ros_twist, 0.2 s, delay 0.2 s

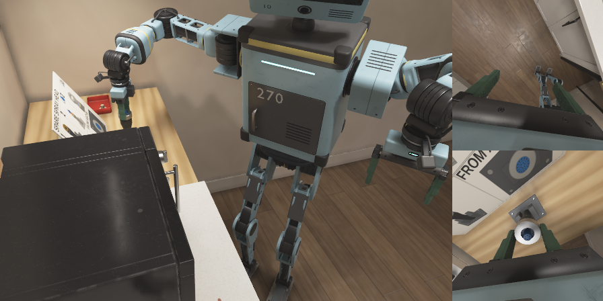R 241 -571 1000, 0 0 -100, -88 -47 0, 50. L 401 381 1200, -1 0 -100, 0 -100 0, 110. Base. Camera 1087 318 1710, -71 -37 -60, -49 87 4

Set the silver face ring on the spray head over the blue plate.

right_twist: {linear: {x: 0.000, y: 0.001, z: -0.002}, angular: {x: 0.00, y: 0.00, z: -2.07}}
right_gripper: {position: 0.036}
left_twist: {linear: {x: 0.000, y: 0.000, z: 0.000}, angular: {x: 0.00, y: 0.00, z: 0.00}}
left_gripper: {position: 0.110}
cmd_vel: {linear: {x: 0.000, y: 0.000}, angular: {z: 0.00}}
